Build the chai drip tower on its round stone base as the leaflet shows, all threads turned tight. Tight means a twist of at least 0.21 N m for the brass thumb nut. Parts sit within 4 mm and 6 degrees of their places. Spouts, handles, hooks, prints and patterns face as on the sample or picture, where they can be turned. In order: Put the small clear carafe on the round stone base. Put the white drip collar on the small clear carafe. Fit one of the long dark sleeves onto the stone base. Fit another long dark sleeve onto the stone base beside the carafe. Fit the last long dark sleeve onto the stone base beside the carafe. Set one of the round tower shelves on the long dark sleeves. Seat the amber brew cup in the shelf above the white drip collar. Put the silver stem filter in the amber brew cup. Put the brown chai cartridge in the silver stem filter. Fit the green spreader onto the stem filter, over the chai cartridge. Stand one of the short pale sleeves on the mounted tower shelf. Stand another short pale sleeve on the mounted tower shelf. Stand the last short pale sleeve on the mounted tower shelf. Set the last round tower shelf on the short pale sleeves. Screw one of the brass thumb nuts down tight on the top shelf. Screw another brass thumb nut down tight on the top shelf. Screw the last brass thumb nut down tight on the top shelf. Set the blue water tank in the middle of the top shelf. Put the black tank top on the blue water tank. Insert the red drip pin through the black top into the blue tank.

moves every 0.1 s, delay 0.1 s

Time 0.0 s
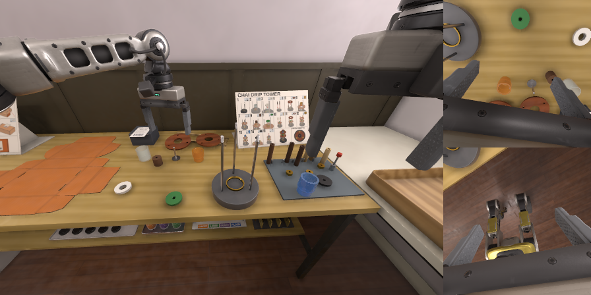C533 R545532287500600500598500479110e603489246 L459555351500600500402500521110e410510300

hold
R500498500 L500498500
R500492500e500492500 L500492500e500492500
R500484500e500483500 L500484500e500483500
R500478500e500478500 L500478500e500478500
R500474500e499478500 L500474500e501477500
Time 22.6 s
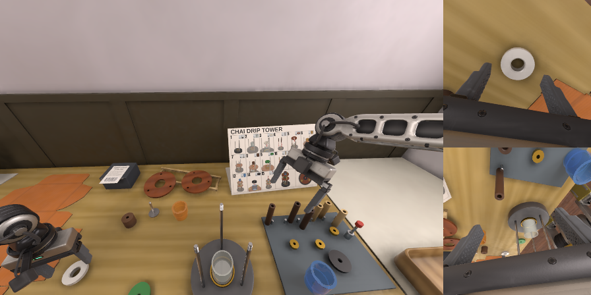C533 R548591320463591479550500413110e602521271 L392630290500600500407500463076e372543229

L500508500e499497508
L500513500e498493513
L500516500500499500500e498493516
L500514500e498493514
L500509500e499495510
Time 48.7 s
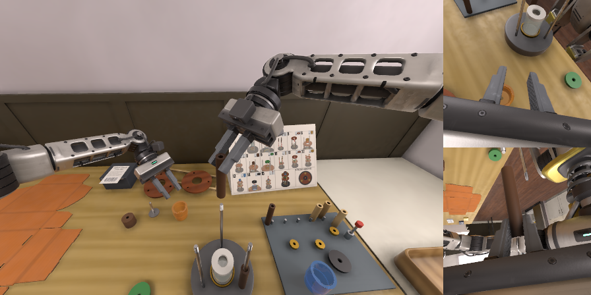C533 R497548300443564449567500426019e582513281 L460600329561564453439501421033e394547293

R500518501
R500515500
R500513500
R500515500
R500519500e500505501
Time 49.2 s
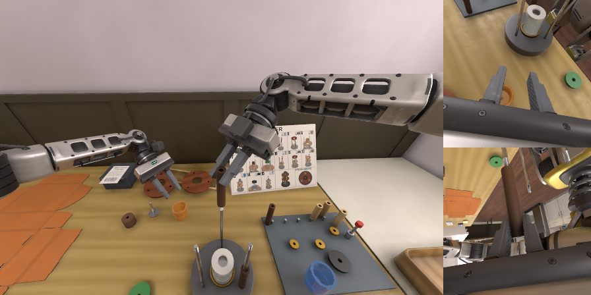C533 R497556300443564449568501426019e583517282 L460600329561564453439501421033e394547293

R500527500
R500535500
R500540501
R500542501
R500542500e499519503
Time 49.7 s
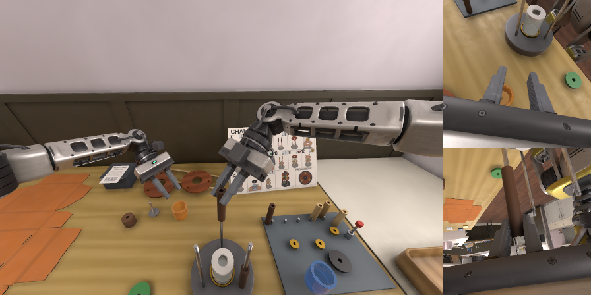C533 R497572300443564448568501426019e583524284 L460600329561564453439501421033e394547293

R500542500e496519504
R500542500e495522504
R501542500e495524504
R501540501e495522502
R500537500
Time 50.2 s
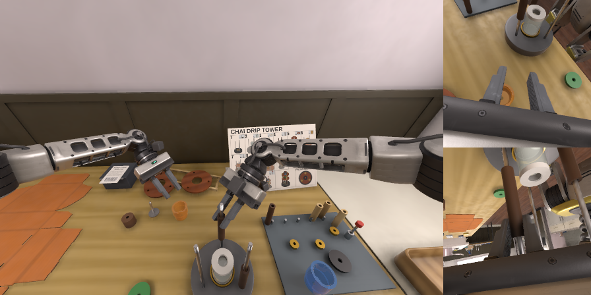C533 R497596300443564448568501426019e581537286 L460600329561564454439501421033e394547293

R500529500
R500520500
R500512500
R500508500
R500504501
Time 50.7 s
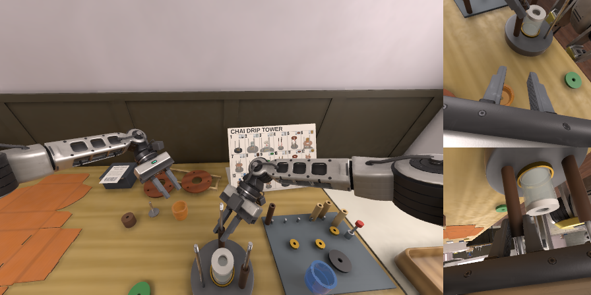C533 R497610300443564449568501426019e579545286 L460599329561564453439501421033e394547293

hold
hold
R500500500500500500510
R500500500500500500508
hold
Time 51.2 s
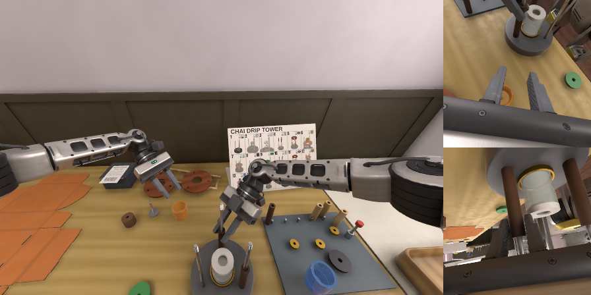C533 R497611301443564448568500426027e578546286 L460599329561564453439501421033e394547293

hold
R500500500
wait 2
R503496503
R507492506
R512486510
R514482513500501500500
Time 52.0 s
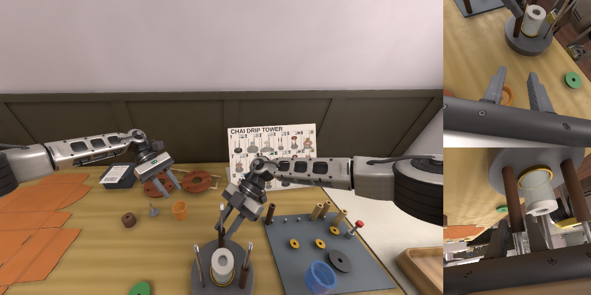C533 R499609302443564448568500426027e579545286 L460599329561564453439501421033e394547293

R511483510501501499500
R509487504501502498500
R515491503503506497500
R525495506505510494500e524480489 L501499500e500499500
R532497507506513492500e527476486 L504497500e502497503
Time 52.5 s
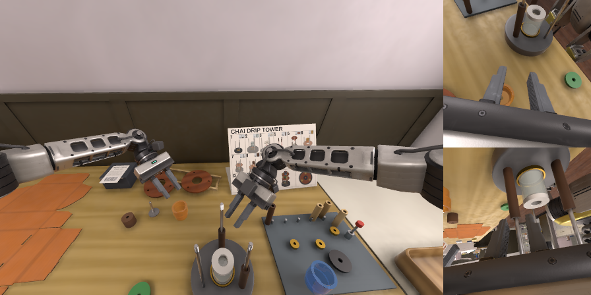C533 R507601307443568455562501422027e585539284 L461599329561564453439501421033e394547293

R534497507506514491503e527477483 L509494499e503495504
R535498507505514491500e525479482 L520494498
R536499507505515490500e521478482 L532495498
R537499507504515490500e518478482 L543498498499500500500
R537499507504514490500 L549500498
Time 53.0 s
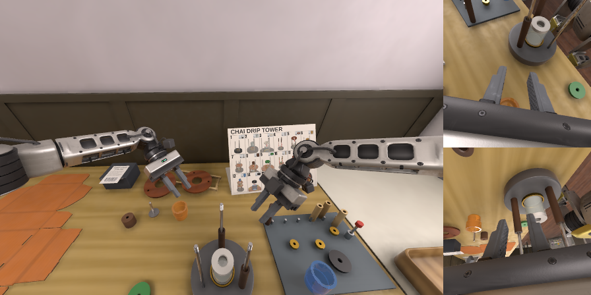C533 R527600311447582478538501408030e599526275 L472597328561564453439500421033e397545296

R537499507503514489500 L551501498
R537500507502514489500e514491484 L552502497
R537500507502514489500e516498483 L552503497
R538499506502514489503e514498484 L551504498
R537499506501515488500e512498485 L550504497
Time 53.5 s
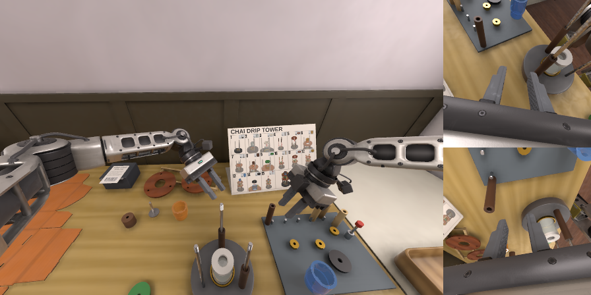C533 R549600315463593497509501400033e609519263 L503598327560564453439500421033e415548307

R537500505500515488500e510501488 L550504497
R538499505500514489500e509501489 L548505498
R538499505499514489500e508502490 L546505498
R538500505498515489500e504500494 L543505497
R538501505498515489500e503501496 L540506498
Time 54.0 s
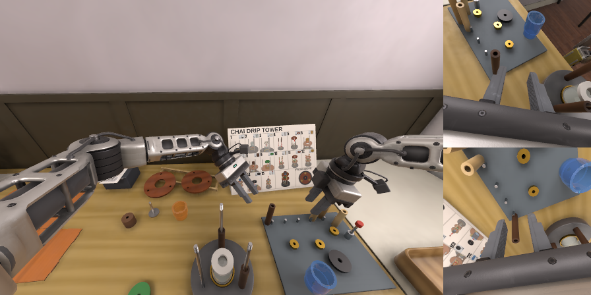C533 R568599317482598503484500401033e613520258 L527601325560564452439499421033e432551312

R537502504497514489500e503503497 L537507499
R534504503497513490500e501504500 L532507498
R525505502498509493500e500504502 L522507499
R514505501498506495500e500505502 L512507499
R506503500 L505504500500500500500
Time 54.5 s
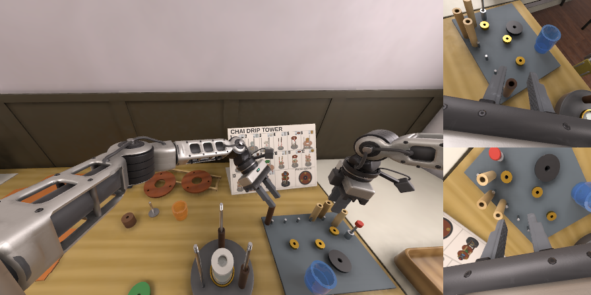C533 R585601319499600501462500407033e615521257 L543605324561564453439500421033e450554313

hold
R500500500
hold
L500501500
L500506500
L500513500
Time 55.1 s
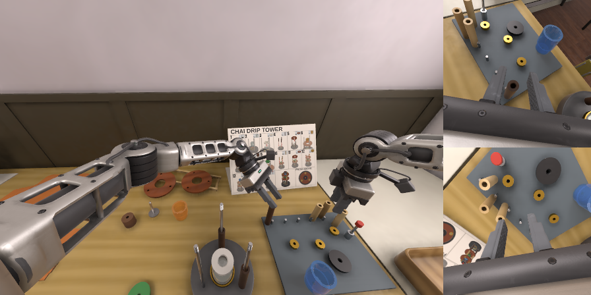C533 R586602319500600500461500408033e615522257 L544606324561564453439500421033e452554312

L500520500
L500524500501500500500
L500520500
L500513500
L500506500
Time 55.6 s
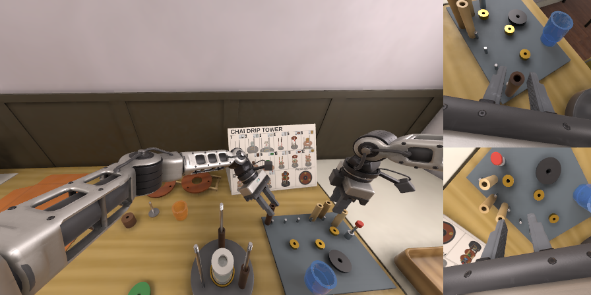C533 R586602319500600500461500408033e615522257 L544616324560564453439500421033e454560311

hold
hold
L500500500500500500479
hold
hold
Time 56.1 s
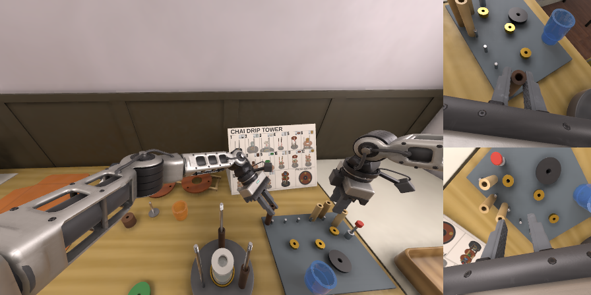C533 R586602319500600500461500408033e615522257 L544617324561564453439500421019e455560310

hold
L500500500500500500492
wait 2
L500494500
L500488500
L500481500
L499475499
L495473496500501500500
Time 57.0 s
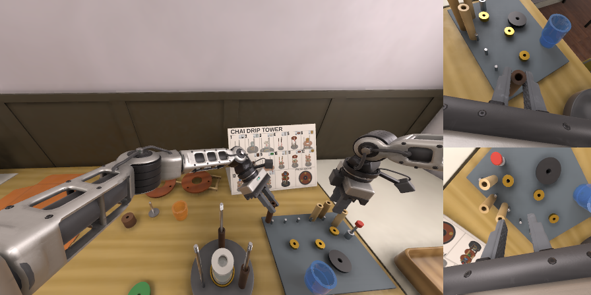C533 R586602319500600500461500408033e615522257 L544612324561564453439500421019e453558311

L489473491500503500500
L481470484499505500500
L474465478499507500500e471478504
L471464475500508500500
L470464474500509500500
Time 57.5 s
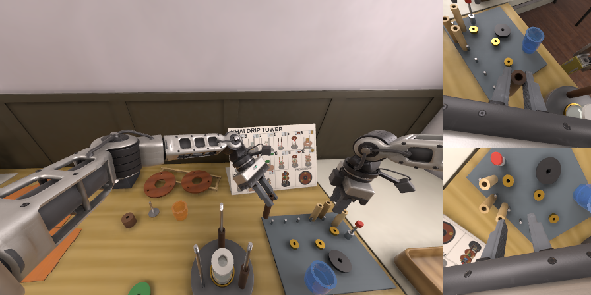C533 R586602319500600500461500408033e615522257 L536595318557564449434500425019e441548313

L469465473499509500500
L468465473499509500500
L468465473499509500500
L468465473499509500500
L468465474500510500500
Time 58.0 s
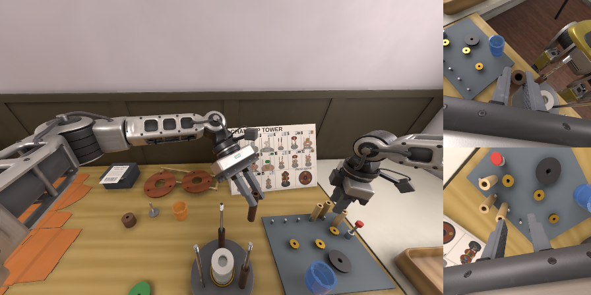C533 R586602319500600500461500408033e615522257 L519576303549564441423500437019e424539311

L469466474500510500500e478482491
L470466474499509501500
L470467474499508501500
L471470476499508500500
L472473477499508500500
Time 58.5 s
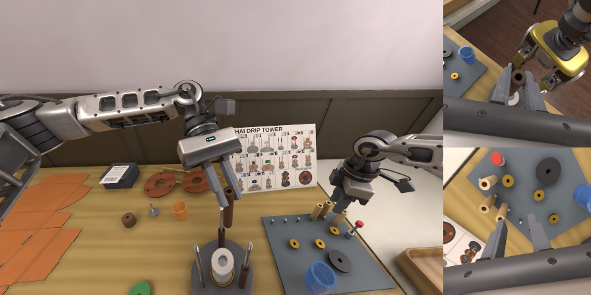C533 R586602319500600500461500408033e615522257 L502557289538565434413500450019e412530306

L475476479499507500500
L479481482500506500500
L485489488500505500500
L491496493
L496500497499501500500
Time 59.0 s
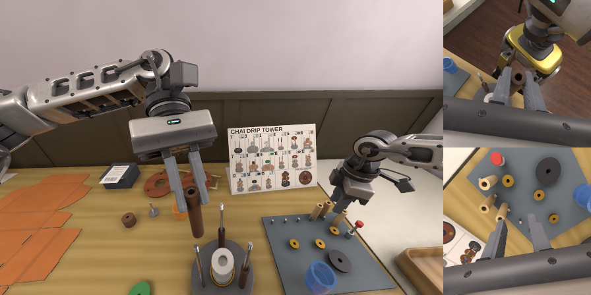C533 R586602319500600500461500408033e615522257 L490546278530565430408500461019e405527302

hold
L500500500
hold
L500501500
L500506500
L500511500501500500500e498501499
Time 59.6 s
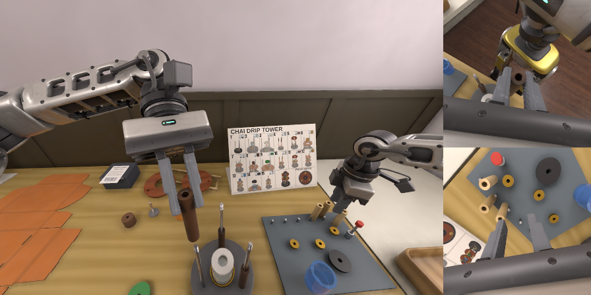C533 R586602319500600500461500408033e615522257 L488546277529564429408500462019e404528301

L500516500e498503499
L500518500e497506499
L500516501
L500513501
L500514500
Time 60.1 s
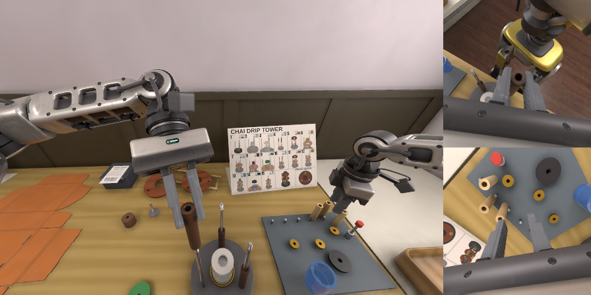C533 R586602319500600500461500408033e615522257 L488554277529565430408500462019e403530301

L500518499
L500528500
L500536501
L500540500e499513500
L500542500
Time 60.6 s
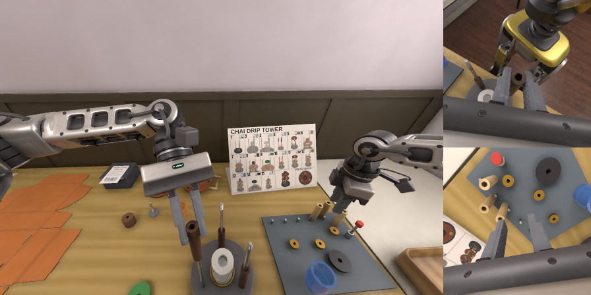C533 R586602319500600500461500408033e615522257 L489567277529565429408500462019e402536301

L500542500
L500542501
L500542501
L500541501
L500540500e505514501
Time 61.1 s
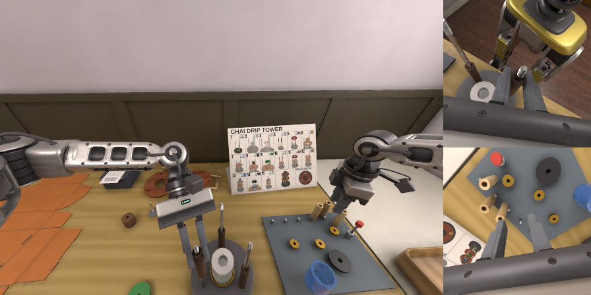C533 R586602319500600500461500408033e615522257 L489591277529564429408500462019e403545300

L500538500
L500530500
L500520500
L500512500
L500508500
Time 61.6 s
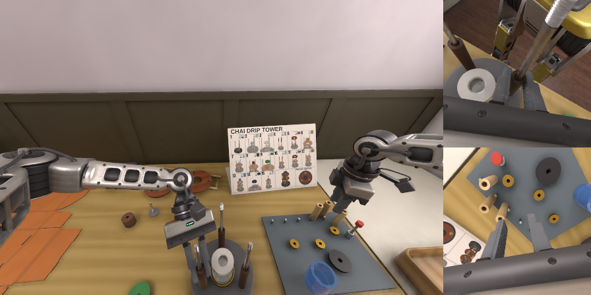C533 R586602319500600500461500408033e615522257 L489608277529565430408500462019e405552301

hold
hold
hold
hold
L500500501500500500510
L500500500500500500508
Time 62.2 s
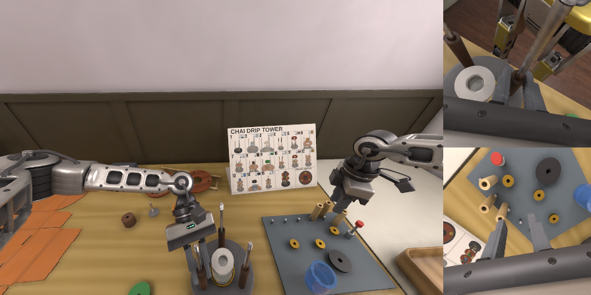C533 R586602319500600500461500408033e615522257 L489610277529565430408500462019e405553301

hold
L500500500
hold
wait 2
L499497504
L497492508
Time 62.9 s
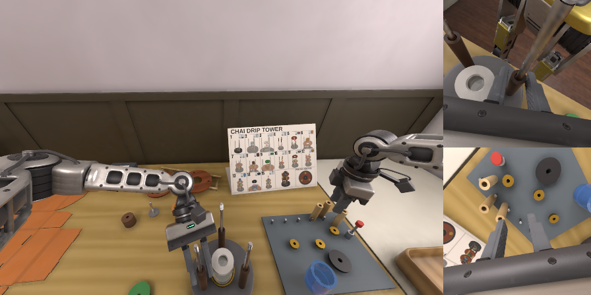C533 R586602319500600500461500408033e615522257 L489610278529565430408500462027e405553301

L494486514
L493483517
L494484513
L496488509501501500500
L495495514503501501500
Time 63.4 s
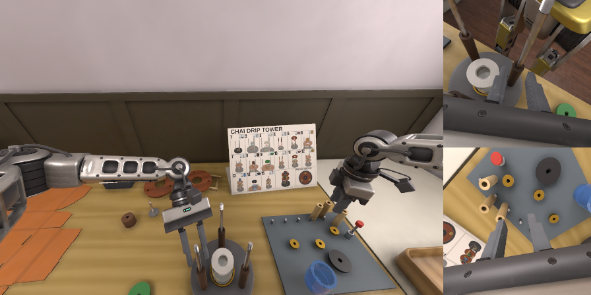C533 R586602319500600500461500408033e615522257 L486603284529565430408500462027e404550300

L493501524506501503504
L489507535509502504500e505491505
L486511544512503504510e507490506
L484512549513503505500
L484513551514503505506
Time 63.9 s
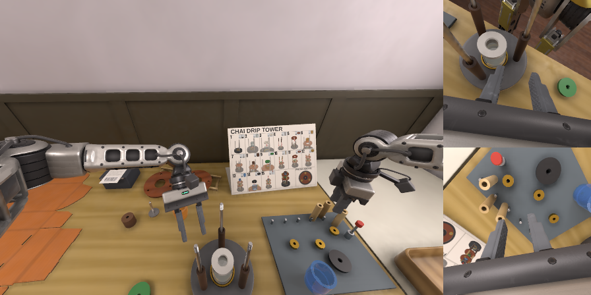C533 R586602319500600500461500408033e615522257 L481605300524575438406500465039e405546302

L484514552514503505500
L484515552514503505505
L483515552514502505500
L484514552514502504509
L485514551514503504500
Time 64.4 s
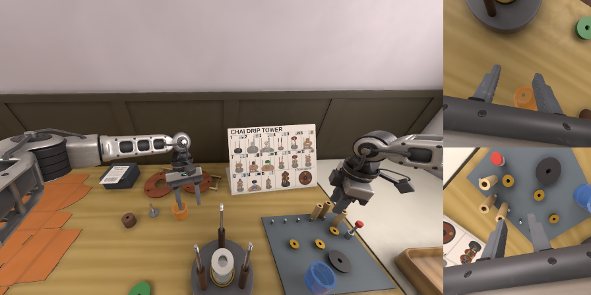C533 R586602319500600500461500408033e615522257 L471613328513590459405500470050e411545306

L485514550514503504508e515498507
L485514548514503504500
L486513547513502503500
L487513543512502503500
L488513541511502503500
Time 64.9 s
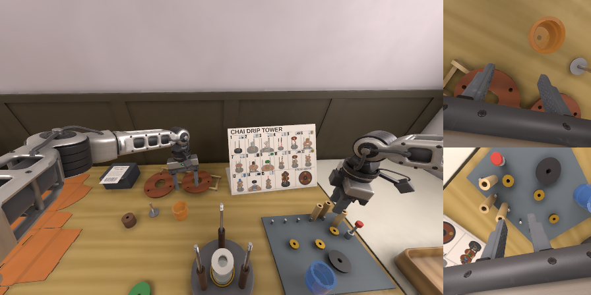C533 R586602319501600500461500408033e615522257 L463620356505598482403500474067e420546309

L490514537510502502500
L491514532510502502500
L494512522507501502500
L497509513504501501500
L499505505
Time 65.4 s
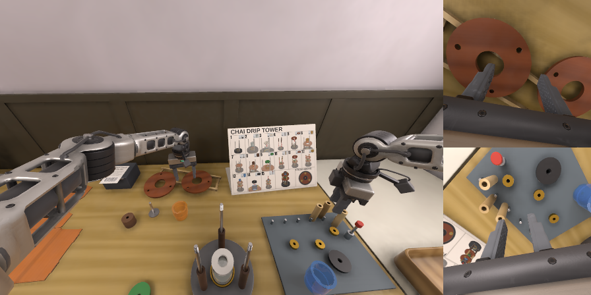C533 R586602319501600500461500408033e615522257 L457627374500600498403500478067e429550312

L499502502
hold
hold
hold
hold
L500504500
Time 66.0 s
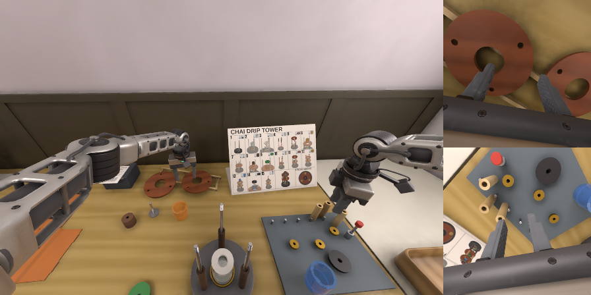C533 R586602319500600500461500408033e615522257 L457628375500600500402500478067e431551312

L500509500
L500514499
L500517499
L500514500
L500509500
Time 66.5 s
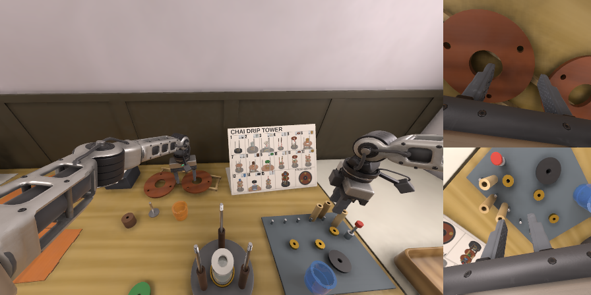C533 R586602319500600500461500408033e615522257 L457634375500600500402500478067e433555311

L500505500
L500501500501499500500
hold
L499500500500500500476
L500500500
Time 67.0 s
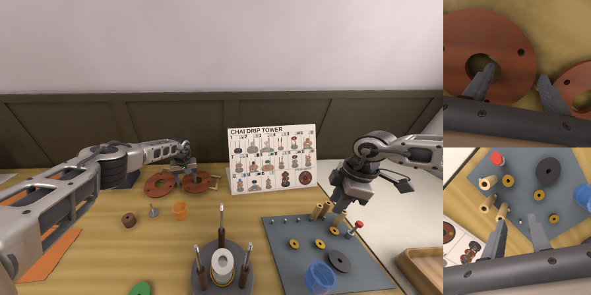C533 R586602319500600500461500408033e615522257 L457636375500600501403500478067e434556311

hold
hold
L500500500500500500492
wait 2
R501494499 L500494500
R504488498 L500487500500499500500
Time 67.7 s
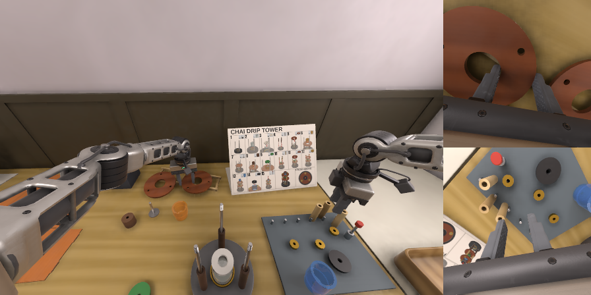C533 R586602319500600500461500408033e615522257 L457636375500600500402500478049e434556311

R513481493 L500479500500493500500
R522477487 L500476500500488500500
R526480485 L500478500500484500500
R525487486 L500483500500482499500
R517497490 L499487500500481499500
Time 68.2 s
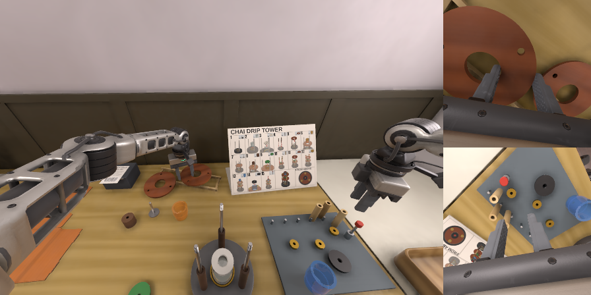C533 R596592314500600501461501408033e619520249 L457625375500600500409500459049e429550312

R509503495 L500488500500481500500
R504504498 L501488500500481500500
L500488500500481500500
L500488500500481500500
L500488500500481500500
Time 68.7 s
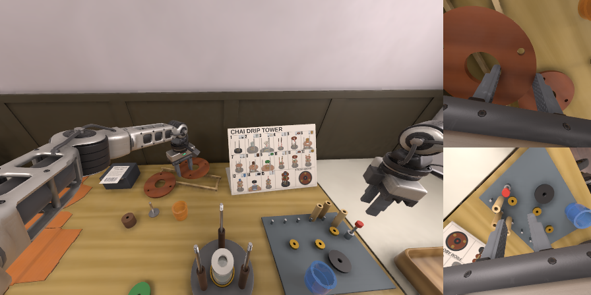C533 R600592311500600500461500408033e621521244 L457618375500600500430500429049e427546312

L500489500500481500500
L500488500500481499500
L500488500500481499500
L500488500500481500500
L500488500500481500500
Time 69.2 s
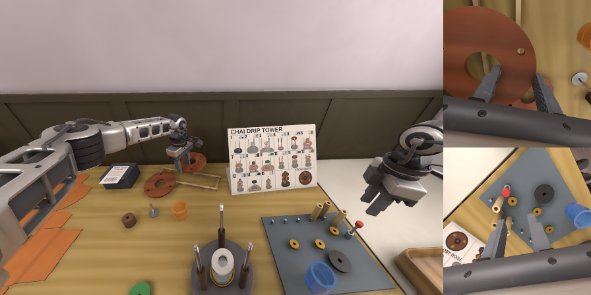C533 R600592311500600500461500408033e621521244 L457612375500600500460500408049e425543311

L500488500500481500500
L500488500500481500500e500492502
Re499499501 L500488500500481500500e501490501
R500500500 L501488500500481500500
L500488500500481500500
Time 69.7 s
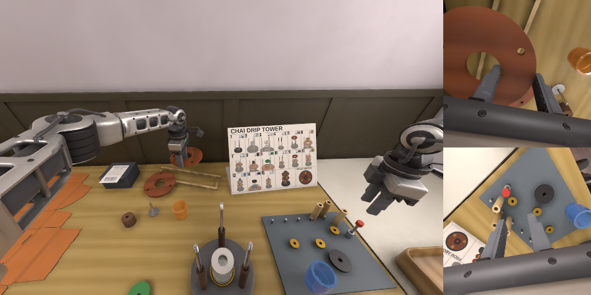C533 R600592311500600500461500408033e621521244 L457605375500600500496500400049e424539311

L500489500500481500500
L500489501500481500500
L500490500500481500500
L500493500500482500500
L500499500500487500500
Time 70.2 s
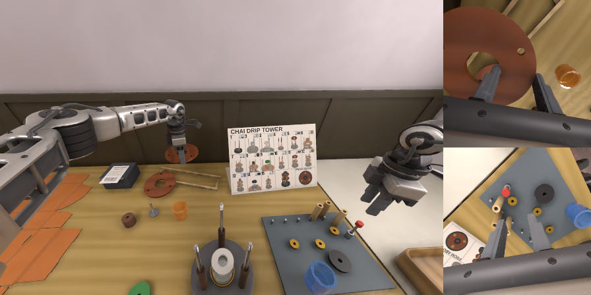C533 R600592311500600500461500408033e621520244 L457599375500600500533500405049e424535311

L500504500500493500500
L500504500500497500500
hold
hold
B499500501
B494500510
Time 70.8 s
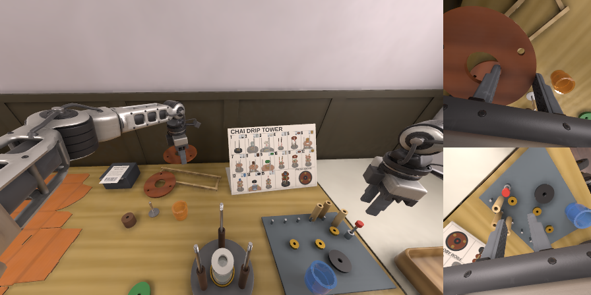C533 R600592311500600500461500408033e621520244 L457600375500600500542500409049e424536311

B485500527
R499499500500499500500 L498499499 B474499544
L497499498 B467498555
R498499499 B465498559
B467498556
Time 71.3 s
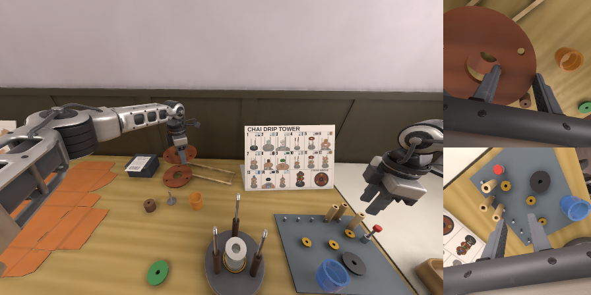C533 R600592312500600500462500408033e621520245 L457600375500600500542500409049e424536311

B473499546
B482500531
B493500513
R502501500 L502500502
hold
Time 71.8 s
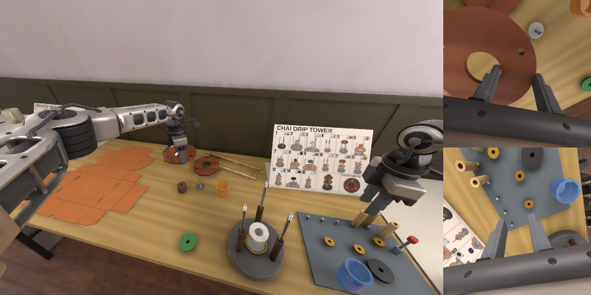C533 R600592312501600500462500408033e621520245 L457600375500600500542500409049e424536312

L501500500
hold
hold
hold
hold
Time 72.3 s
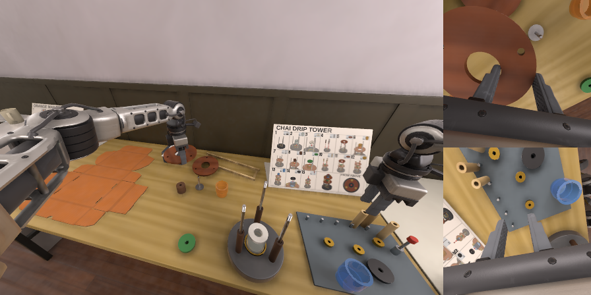C533 R600592311500600500462500408033e621520244 L457600375500600500542500409049e424536311

hold
L502496498
L505491494500501500500
L512486486500502500500
L519483478500502500500
L525481471500503500500
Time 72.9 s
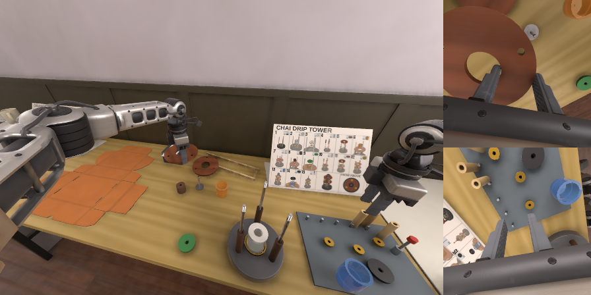C533 R600592311500600500462500408033e621520244 L460597372500600500541500409049e422534311

L529481466500504500500
L531482463500504500500
L532482463499504500500
L532482463499504500500
L533483463500504500500
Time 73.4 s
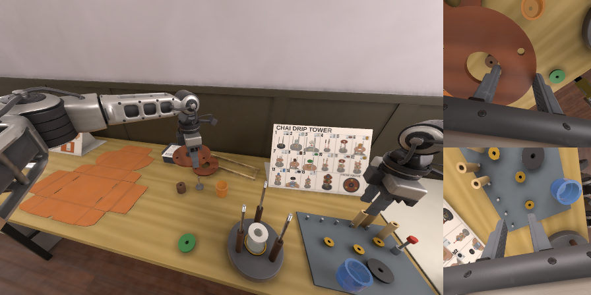C533 R600592311500600500462500408033e621520245 L476587353500600500534500406049e419527309

L533483462500504500500
L532484462499504500500e514486502
L532484463500504500500
L532484463500504500500
L532485463500504500500
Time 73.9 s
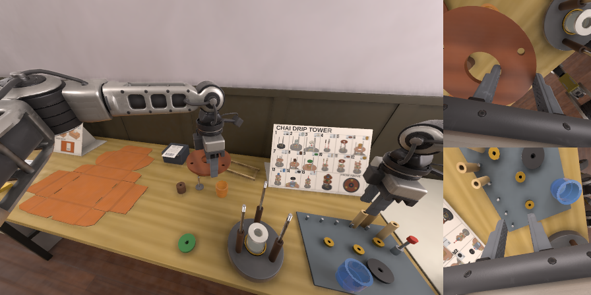C533 R600592311500600500462500408033e621520244 L494578333499600500527500404049e425521310

L531486464500504500500
L530487465499504499500
L529488466499503499500
L528490468500503500500
L527492469500504500500
